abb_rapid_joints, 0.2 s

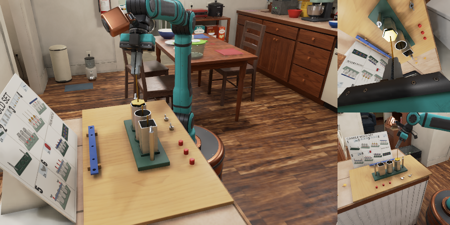R joints 20 -4 85 5 71 -8, 674 -203 253, 46 -9 -88, 21 98 1, 3. Base. Camera 1549 -106 537, -89 1 -45, 2 100 -1
MoveAbsJ [19.8,-3.9,84.8,4.5,71.3,-8.1], vmax, fine, tool0;
g_MoveTo 2.9;
Set_base [0.0,0.0,0.0];

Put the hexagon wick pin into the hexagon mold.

MoveAbsJ [19.8,-4.2,86.5,4.5,70.0,-8.2], vmax, fine, tool0;
g_MoveTo 0.4;
Set_base [0.1,0.0,0.0];
